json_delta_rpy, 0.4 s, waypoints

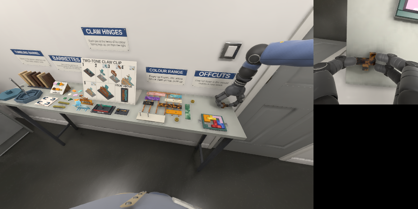R 744 -395 12, 0 2 -100, -5 100 2, 45, tips 0 -35 159, 15 33 160, -15 33 160. Base. Camera 137 6 542, 71 11 -69, 15 -99 -1

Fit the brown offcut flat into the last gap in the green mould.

{"arm": {"position": {"x": -0.9, "y": 0.0, "z": 9.7}, "rotation": {"roll": 0.0, "pitch": 0.0, "yaw": 0.7}, "grip": 0.20, "thumb": {"thumb_x": 0.0, "thumb_y": 4.0, "thumb_z": -1.0}, "index": {"index_x": 0.0, "index_y": -4.0, "index_z": -1.0}, "middle": {"middle_x": 0.0, "middle_y": -4.0, "middle_z": -1.0}}}
